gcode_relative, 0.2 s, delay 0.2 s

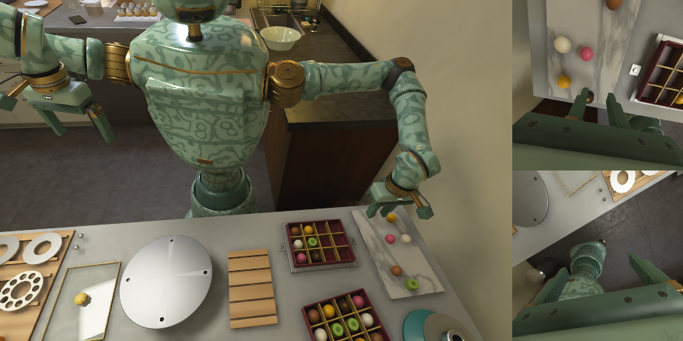R 343 -200 284, 0 1 -100, 0 -100 -1, 110. L 286 560 68, 0 -1 -100, 26 -97 1, 33. Base. Camera 707 243 659, -66 -7 -75, -16 99 4

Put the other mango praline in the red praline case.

T2 G91 G1 X-7.1 Y20.3 Z-3.3
